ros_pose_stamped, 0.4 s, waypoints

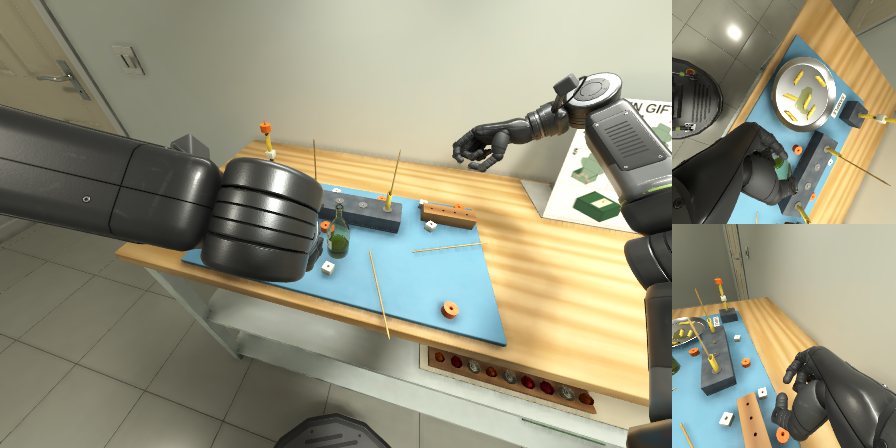R 594 -386 136, -20 51 -84, 93 38 1, 6, tips 18 32 107, 18 62 108, 6 44 74, -10 40 66, -21 39 60. L 445 -17 151, 82 -49 -31, 4 -49 87, 15, tips 15 -26 125, 15 -68 125, 6 -43 74, -10 -40 66, -22 -39 59. Base. Head -8 35. Camera 163 -14 407, 71 -11 -70, -14 -99 2
right_pose: {position: {x: 0.5940, y: -0.3865, z: 0.1355}, orientation: {x: -0.535, y: -0.795, z: -0.162, w: 0.235}}
right_gripper: {position: 0.0058}
right_thumb: {thumb_x: 0.0178, thumb_y: 0.0321, thumb_z: 0.1066}
right_index: {index_x: 0.0182, index_y: 0.0623, index_z: 0.1082}
right_middle: {middle_x: 0.0059, middle_y: 0.0437, middle_z: 0.0740}
right_ring: {ring_x: -0.0097, ring_y: 0.0402, ring_z: 0.0662}
right_little: {little_x: -0.0209, little_y: 0.0389, little_z: 0.0598}
left_pose: {position: {x: 0.4451, y: -0.0165, z: 0.1509}, orientation: {x: 0.771, y: 0.247, z: 0.389, w: 0.440}}
left_gripper: {position: 0.0150}
left_thumb: {thumb_x: 0.0146, thumb_y: -0.0256, thumb_z: 0.1246}
left_index: {index_x: 0.0154, index_y: -0.0678, index_z: 0.1251}
left_middle: {middle_x: 0.0065, middle_y: -0.0435, middle_z: 0.0743}
left_ring: {ring_x: -0.0099, ring_y: -0.0398, ring_z: 0.0659}
left_little: {little_x: -0.0217, little_y: -0.0391, little_z: 0.0591}
base: {forward: 0.0000, left: 0.0000, turn_left: 0.000}
head: {pan: -0.138, tilt: 0.611}

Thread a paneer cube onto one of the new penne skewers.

right_pose: {position: {x: 0.5940, y: -0.3863, z: 0.1355}, orientation: {x: -0.535, y: -0.795, z: -0.161, w: 0.235}}
right_gripper: {position: 0.0062}
right_thumb: {thumb_x: 0.0178, thumb_y: 0.0322, thumb_z: 0.1066}
right_index: {index_x: 0.0182, index_y: 0.0621, index_z: 0.1081}
right_middle: {middle_x: 0.0059, middle_y: 0.0438, middle_z: 0.0742}
right_ring: {ring_x: -0.0098, ring_y: 0.0403, ring_z: 0.0664}
right_little: {little_x: -0.0207, little_y: 0.0389, little_z: 0.0598}
left_pose: {position: {x: 0.4287, y: -0.0185, z: 0.1188}, orientation: {x: 0.849, y: 0.058, z: 0.396, w: 0.344}}
left_gripper: {position: 0.0151}
left_thumb: {thumb_x: 0.0147, thumb_y: -0.0254, thumb_z: 0.1246}
left_index: {index_x: 0.0145, index_y: -0.0677, index_z: 0.1251}
left_middle: {middle_x: 0.0064, middle_y: -0.0435, middle_z: 0.0743}
left_ring: {ring_x: -0.0099, ring_y: -0.0398, ring_z: 0.0660}
left_little: {little_x: -0.0215, little_y: -0.0391, little_z: 0.0592}
